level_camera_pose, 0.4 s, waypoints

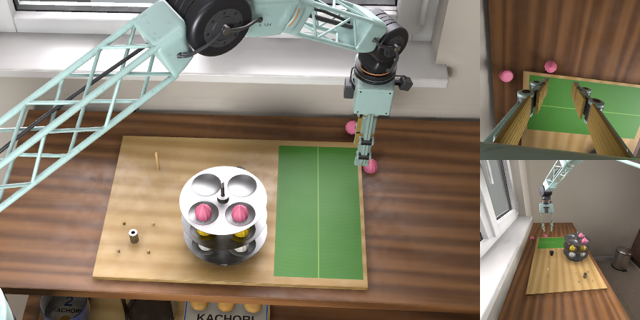R 260 1396 1279, -2 100 -2, -8 -2 -100, 54. Base. Camera 1509, -2 75 67, 100 2 0
R565849570498600498492498400054 B500500500

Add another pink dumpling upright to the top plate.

R573858577500600500493500400054
